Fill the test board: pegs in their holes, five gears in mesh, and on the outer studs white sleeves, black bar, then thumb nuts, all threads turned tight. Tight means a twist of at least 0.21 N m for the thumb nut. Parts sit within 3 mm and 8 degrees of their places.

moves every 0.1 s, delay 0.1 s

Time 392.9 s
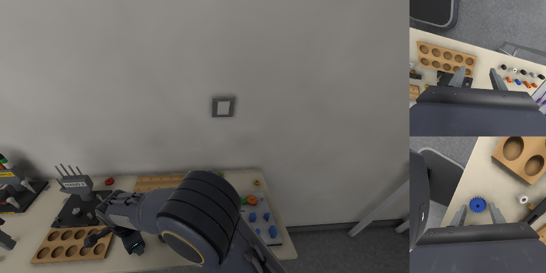C537 R442660309500600500436500577053e499555280 L360629294500600500403500475057e415541246

R501507499500499500460
R501503500500500500460
hold
R501499499501500500460
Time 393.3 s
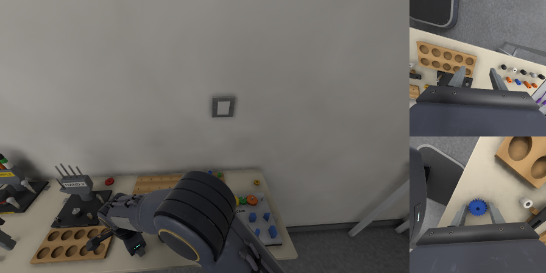C537 R443663309500600500435501576042e497556281 L360629294500600500403500475057e415541246

R501499499501500500490
R501497499500500501490
R501487500500500501490
R501475499500500500500
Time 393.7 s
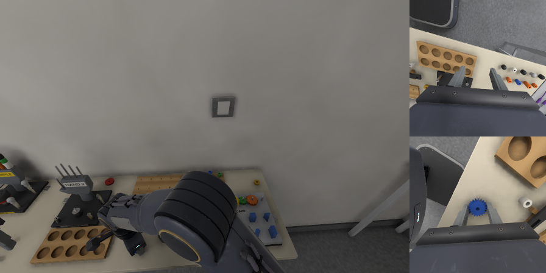C537 R443662309500600500435500576042e498556281 L360629294500600500403500475057e415541246

R502464500
R505459502
R519463510
R535472518500501500500
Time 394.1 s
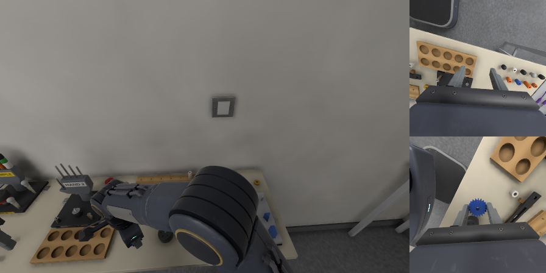C537 R446646311500600500434500576042e506549278 L360629294500600500403500475057e415541246

R549484525
R555493529500501500500e536487513
R556498530500502499500e535491513
R556499530e533493511
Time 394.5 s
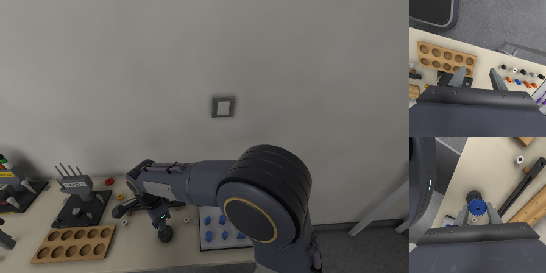C537 R464642321499600500436500577042e518544281 L360629294500600500403500475057e415541246

R557500530500501500500e532494509
R558499531500502500500 L501498499
R556500530
R555501529
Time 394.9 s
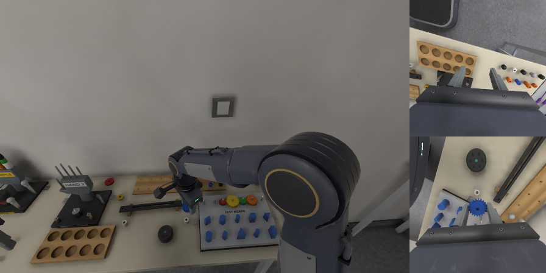C537 R491642336500600500438500578042e535541287 L360629294500600500403500475057e415541246

R548506525500501500500
R541511521500502500500
R527515514
R514515507
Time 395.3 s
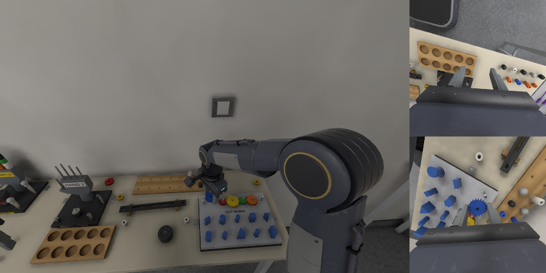C537 R507645345500600500439500579042e541542290 L360629294500600500403500475057e414541246

R506509502
hold
R501500499
hold
hold
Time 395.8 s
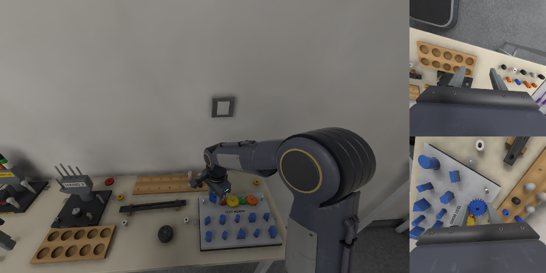C537 R509649346500600500439500579042e541543292 L360629294500600500403500475057e415541246

R500501499
R500503500
R501504500
R501505499
